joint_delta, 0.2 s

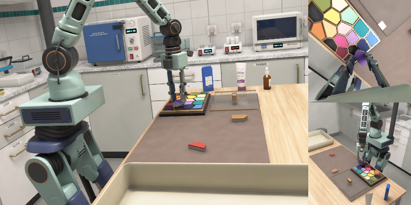R joints -10 27 23 117 -17 39 -19, 405 210 89, 1 0 -100, 89 -46 1, 39. Torso joints 417. Base. Camera 683 -1064 447, -28 92 -27, 96 25 -12

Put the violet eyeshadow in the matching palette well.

R505517533494472501404497
